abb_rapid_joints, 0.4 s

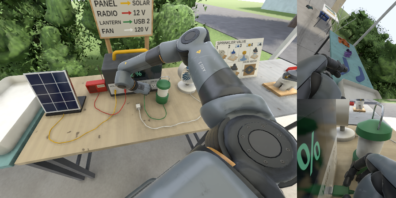R joints 96 53 -113 81 -101 89 4, 594 -304 53, 46 -25 -85, -59 -80 -8, 5, tips 16 30 108, 25 58 110, 6 45 64, -14 43 56. L joints -40 38 96 124 -85 74 -103, 267 518 418, 90 -36 -25, -34 -93 15, 96, tips 17 13 122, 29 -106 123, 6 -107 125, -18 -107 121. Torso joints 583. Base. Head -32 46. Camera 118 -42 539, 59 -36 -72, -53 -85 0
T_ROB_R: MoveAbsJ [96.1,52.8,-113.3,80.5,-100.7,89.4,4.2], vmax, fine, tool0;
T_ROB_R: g_MoveTo 5.2;
T_ROB_R: Set_thumb [16.1,29.6,107.5];
T_ROB_R: Set_index [24.9,57.7,109.8];
T_ROB_R: Set_middle [5.6,44.9,63.6];
T_ROB_R: Set_ring [-13.5,42.6,56.1];
T_ROB_L: MoveAbsJ [-39.8,38.1,95.7,124.4,-84.6,74.0,-103.4], vmax, fine, tool0;
T_ROB_L: g_MoveTo 96.0;
T_ROB_L: Set_thumb [16.8,12.6,122.0];
T_ROB_L: Set_index [29.1,-105.9,123.5];
T_ROB_L: Set_middle [5.6,-106.9,124.6];
T_ROB_L: Set_ring [-18.0,-107.0,121.0];
Set_torso [583.1];
Set_base [0.0,0.0,0.0];
Set_head [-31.8,46.3];

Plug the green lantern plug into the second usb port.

T_ROB_R: MoveAbsJ [96.0,51.3,-113.6,78.2,-101.0,90.4,3.1], vmax, fine, tool0;
T_ROB_R: g_MoveTo 0.0;
T_ROB_R: Set_thumb [19.9,47.0,99.6];
T_ROB_R: Set_index [23.4,40.3,98.0];
T_ROB_R: Set_middle [5.6,44.4,63.9];
T_ROB_R: Set_ring [-13.4,42.4,56.2];
T_ROB_L: MoveAbsJ [-39.9,38.3,95.6,124.5,-84.7,73.9,-103.2], vmax, fine, tool0;
